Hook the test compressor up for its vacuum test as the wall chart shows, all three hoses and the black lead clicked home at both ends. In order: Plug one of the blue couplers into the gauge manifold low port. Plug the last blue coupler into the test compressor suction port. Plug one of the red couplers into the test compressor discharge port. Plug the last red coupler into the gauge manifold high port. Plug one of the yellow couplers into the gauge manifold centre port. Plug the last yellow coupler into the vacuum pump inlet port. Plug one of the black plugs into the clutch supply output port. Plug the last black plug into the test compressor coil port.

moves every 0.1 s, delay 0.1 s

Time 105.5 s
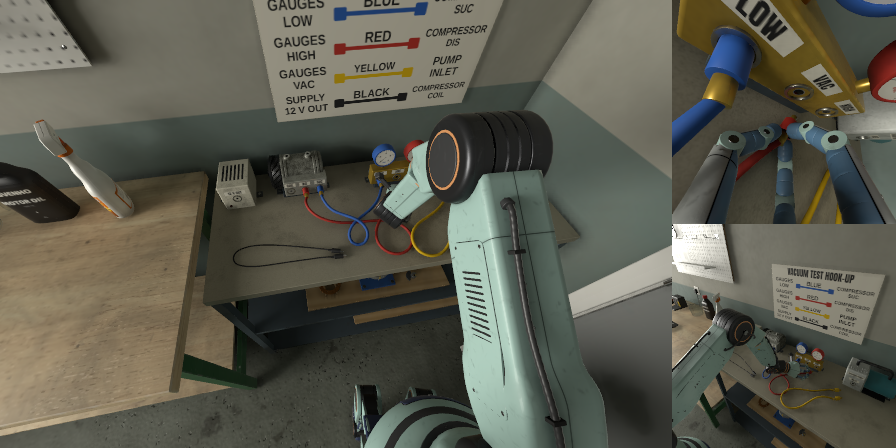C555 R554663395535556575590459489008t500488647i509505645m488508647e539551307

R500485489t500507497i494497497m508493495
R499482492
R499484495
R499489496
hold
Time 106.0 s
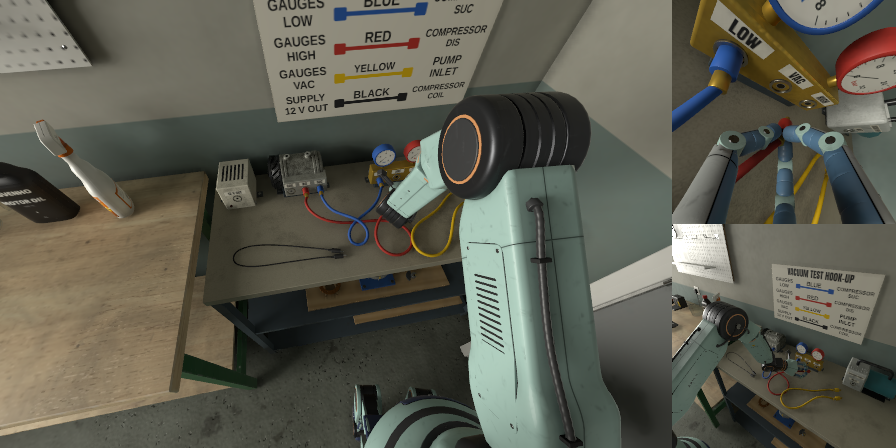C555 R553655391535556575590459489007t500488647i507504644m488509647e539543302

hold
R500500500
R500499500
Rt500509496i495497497m510492494
R502500500501497499500t500511494i491496495m514490492
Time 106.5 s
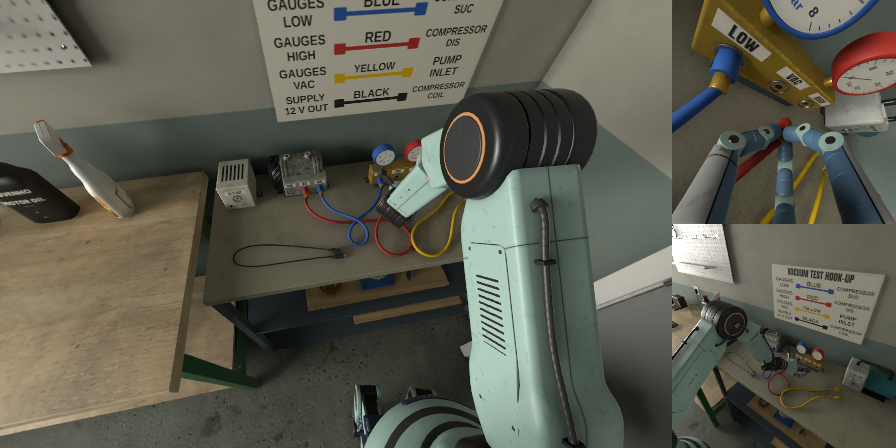C555 R553654390535556575590459489007t500488647i507504644m488509647e539543302

R504500499503494499500t500512494i491495494m514490491
R507499498505490499500
R509498498507487499500
R510499497508485499500t500512494i490495494m515489491
R510500497508485500500t500514493i488494492m517488489
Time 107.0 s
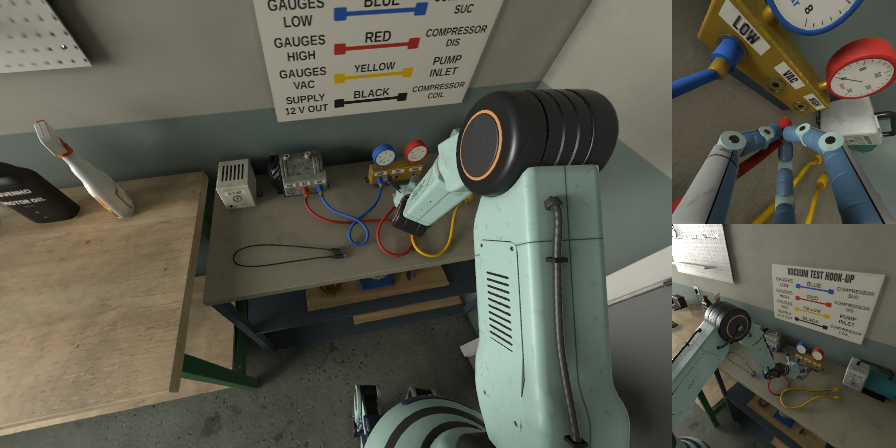C555 R557653390520547586590457502006t500488647i507503644m488509647e546543303

R510500498507485500500t500515492i487493491m519487488
R511500498507484499500t500515492i487493491m519487487
R511500498508484499500m519486487
R512500499508485499500
R513502502507486499500
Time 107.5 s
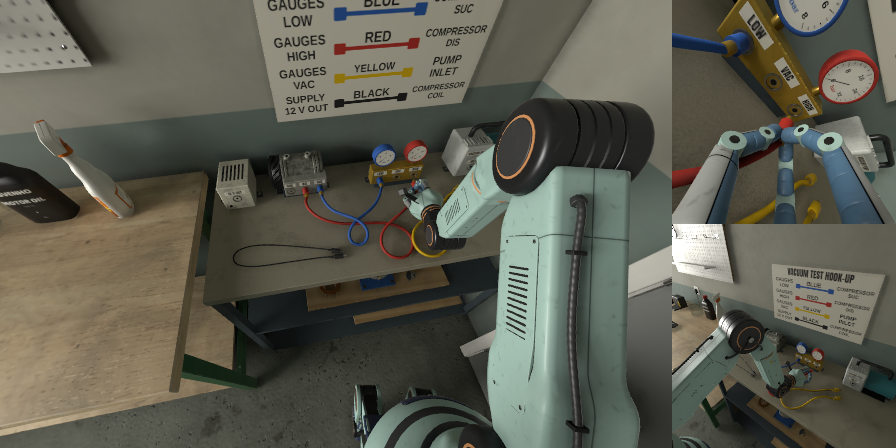C555 R561653389495535594586454521004t500489646i505502643m489509647e559548305

R513502505506487499500
R509502505504491499500
R504501505503496500500t500514493i490494494m517487489
Rt500511494i493496496m514489491
hold
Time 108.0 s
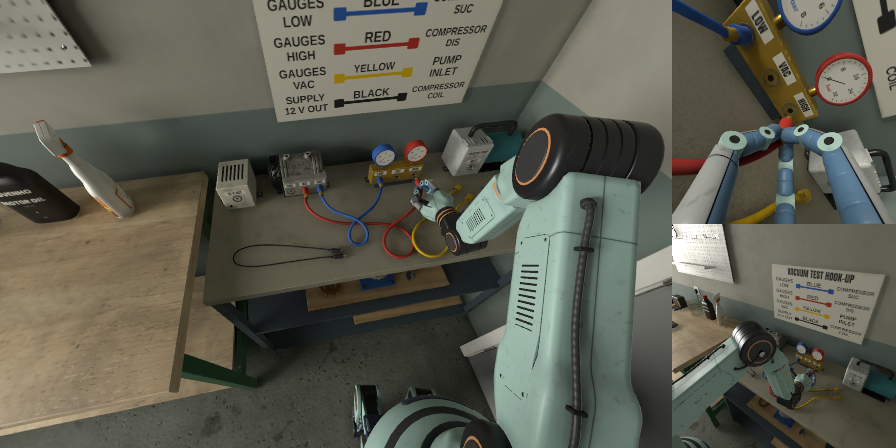C555 R565654391483528594583452529004t500489647i505502643m489509647e567553307

hold
hold
R500500501499499500500
R500500503498499500500
R499500505498500499500
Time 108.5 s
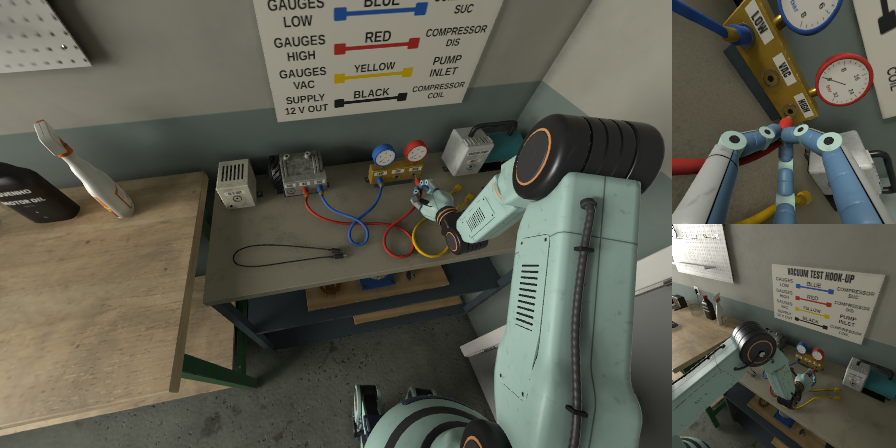C555 R565654392482529594583452530004t500489647i505502643m489509647e567553307

R499500505498500499500
R499499505497500500500
R499500505497500500500
R499500505498500499500
R499500505
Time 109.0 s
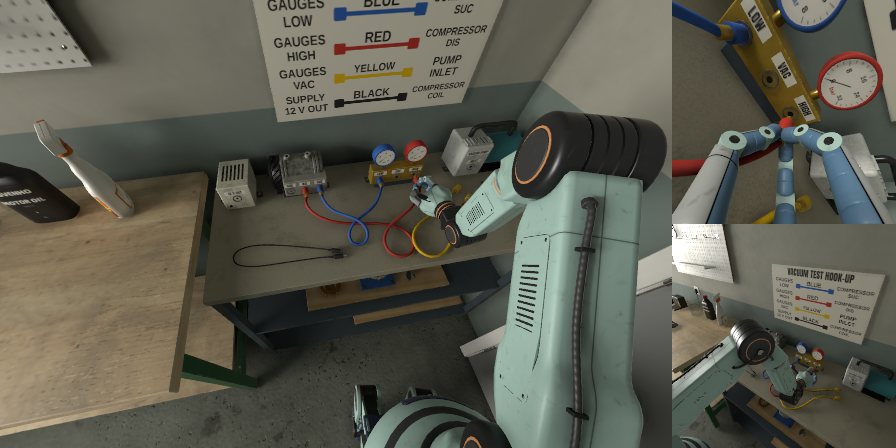C555 R564654395483534593582453532004t500489647i505502643m489509647e566552307

R499500505499500500500
R499500505
R499500505
R499500505
R499500505
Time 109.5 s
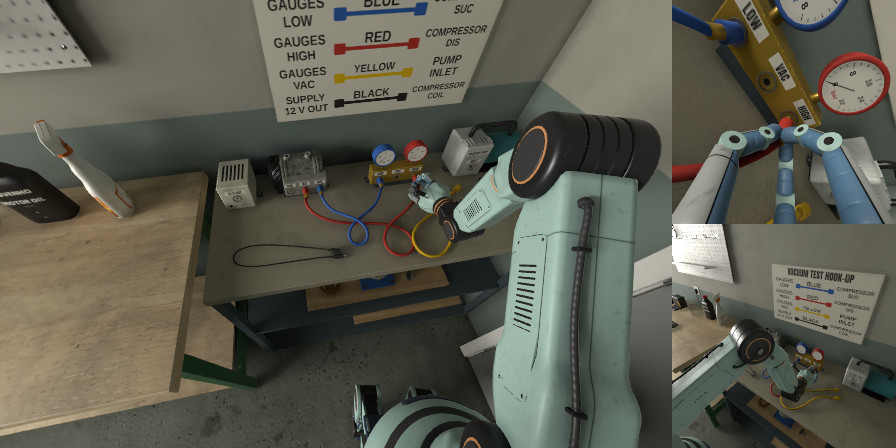C555 R564654397483534592582453533004t500489646i505502643m489509647e565552307

R499500506t500512494i492496495m515489491
R499500507t500513493i491495494m517488489
R499500508t500515492i489494493m518487488
R498500508i488494492m519486487
R498500510
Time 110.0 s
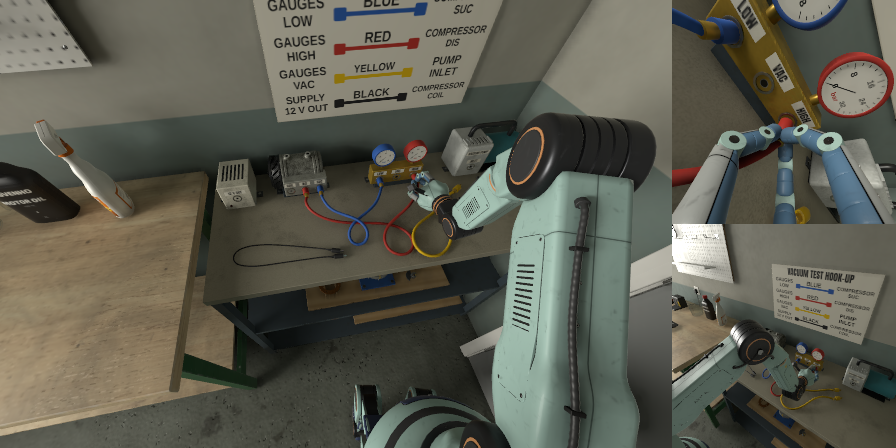C555 R563654400483535592582453533004t500489646i504502643m489509647e565553308

R498500511
R497500512
R497500513
R498501511
hold
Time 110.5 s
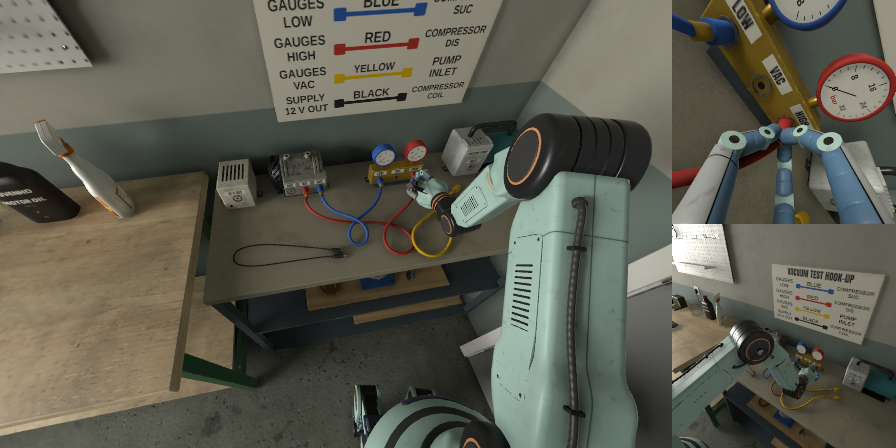C555 R563654401483535592582453533003t500489646i503501642m488508647e564553308

R499501507
R499501505
R499501503
R500501501
R500501499
